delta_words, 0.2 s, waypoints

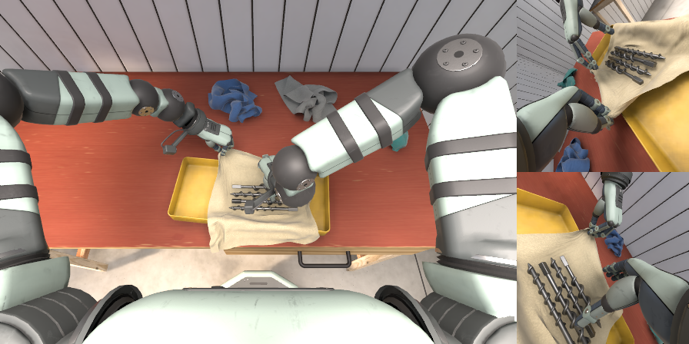R 23 573 274, -2 100 3, -27 -3 96, 81, tips 13 -11 103, 18 89 104, 3 89 106, -11 90 103. L -101 590 377, 1 100 8, -100 0 8, 0, tips 11 -34 104, 18 -40 105, 3 -42 106, -11 -38 102. Base. Head 0 62. Camera 1514, 0 88 47, 100 0 0

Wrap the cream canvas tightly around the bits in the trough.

R left 11 down 7 near 12 tipnear 1 cw 9t500500501i500500501m500500500r500499500 L right 1 tipaway 0 open 1t508461474i495525485m502514492r500500500 B500501500 E501499
